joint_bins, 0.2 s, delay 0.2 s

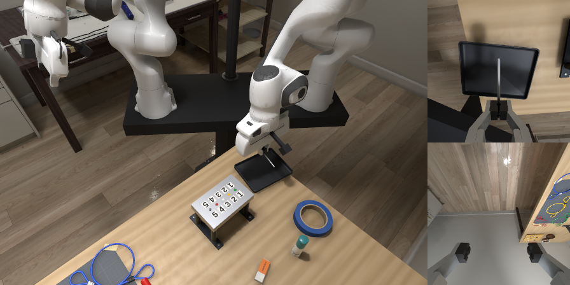R joints -20 -47 -8 155 -21 54 38, 370 -560 382, 21 -31 -93, 82 57 0, 80. L joints 26 12 15 139 -25 29 -86, 436 39 103, 13 8 -99, 53 -85 0, 2. Camera 1019 -168 799, -67 5 -74, 7 100 0

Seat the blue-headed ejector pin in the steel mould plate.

128 128 128 128 128 128 128 255 113 144 138 90 171 160 109 2
